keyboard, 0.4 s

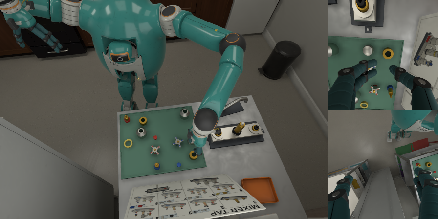R -484 489 572, 0 100 0, 99 0 -13, 126, tips 0 -75 146, 12 74 147, -12 74 147. L 117 751 266, -2 100 1, 14 2 -99, 25, tips 0 22 145, 12 -21 147, -12 -21 146. Base. Camera 877, -1 86 50, 100 1 0

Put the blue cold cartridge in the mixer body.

L> a81 f15 s34 l1
